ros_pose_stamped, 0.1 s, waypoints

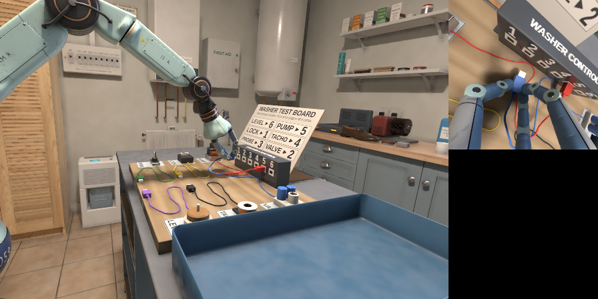R 656 39 917, 50 2 -86, 11 -99 4, 9, tips 0 -27 146, 6 2 146, -4 2 147. Base. Camera 278 -703 1116, 42 88 -21, 90 -42 5
pose: {position: {x: 0.6560, y: 0.0390, z: 0.9167}, orientation: {x: 0.964, y: 0.058, z: 0.261, w: 0.004}}
gripper: {position: 0.0091}
thumb: {thumb_x: 0.0000, thumb_y: -0.0272, thumb_z: 0.1458}
index: {index_x: 0.0057, index_y: 0.0019, index_z: 0.1458}
middle: {middle_x: -0.0038, middle_y: 0.0023, middle_z: 0.1467}
base: {forward: 0.0000, left: 0.0000, turn_left: 0.000}

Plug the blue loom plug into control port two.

pose: {position: {x: 0.6613, y: 0.0476, z: 0.9104}, orientation: {x: 0.962, y: 0.025, z: 0.271, w: 0.005}}
gripper: {position: 0.0325}
thumb: {thumb_x: 0.0000, thumb_y: 0.0028, thumb_z: 0.1304}
index: {index_x: -0.0291, index_y: -0.0172, index_z: 0.1109}
middle: {middle_x: 0.0311, middle_y: -0.0178, middle_z: 0.1098}
base: {forward: -0.0004, left: -0.0004, turn_left: 0.000}
